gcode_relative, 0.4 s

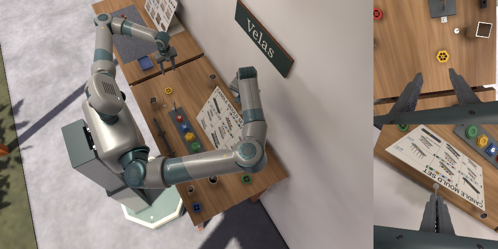R 650 -91 1248, 13 7 -99, -44 90 0, 3. L 448 420 1061, 0 0 -100, -100 0 0, 60. Base. Camera 166 -588 2335, 15 43 -89, 90 -44 -6

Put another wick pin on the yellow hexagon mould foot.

T1 G91 G1 X-65.8 Y27.7 Z-33.0 A-0.1 B0.2 C16.4 S0.0
